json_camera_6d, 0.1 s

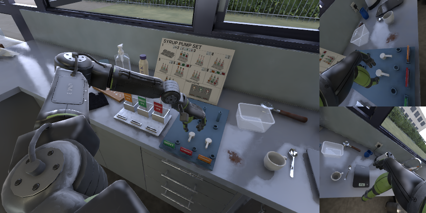R 491 17 291, 0 76 65, 74 -44 51, 96, tips 15 -12 123, 21 106 124, 4 106 125, -13 107 122, -28 104 102. L 141 93 670, 0 75 66, -98 14 -16, 38, tips 15 -21 124, 24 -73 126, 6 -73 125, -10 -40 66, -21 -40 59. Base. Head 48 41. Camera 576, 0 -76 -66
{"right": {"position": [0.491, 0.017, 0.291], "rotation": [-0.668, -0.486, 0.564, 0.744, -0.436, 0.505], "gripper": 0.096, "thumb": [0.015, -0.012, 0.123], "index": [0.021, 0.106, 0.124], "middle": [0.004, 0.106, 0.125], "ring": [-0.013, 0.107, 0.122], "little": [-0.028, 0.104, 0.102]}, "left": {"position": [0.141, 0.093, 0.670], "rotation": [0.211, 0.646, -0.733, -0.978, 0.140, -0.158], "gripper": 0.038, "thumb": [0.015, -0.021, 0.124], "index": [0.024, -0.073, 0.126], "middle": [0.006, -0.073, 0.125], "ring": [-0.010, -0.040, 0.066], "little": [-0.021, -0.040, 0.059]}, "base": [0.000, 0.000, 0.000], "head": [0.840, 0.712]}

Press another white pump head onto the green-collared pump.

{"right": {"position": [0.491, 0.018, 0.291], "rotation": [-0.668, -0.487, 0.563, 0.744, -0.436, 0.505], "gripper": 0.096, "thumb": [0.015, -0.012, 0.123], "index": [0.021, 0.106, 0.124], "middle": [0.004, 0.106, 0.125], "ring": [-0.013, 0.107, 0.122], "little": [-0.028, 0.104, 0.102]}, "left": {"position": [0.141, 0.095, 0.673], "rotation": [0.211, 0.646, -0.733, -0.978, 0.139, -0.159], "gripper": 0.038, "thumb": [0.015, -0.021, 0.124], "index": [0.024, -0.073, 0.126], "middle": [0.007, -0.073, 0.126], "ring": [-0.010, -0.040, 0.066], "little": [-0.021, -0.040, 0.059]}, "base": [0.000, 0.000, 0.000], "head": [0.839, 0.712]}
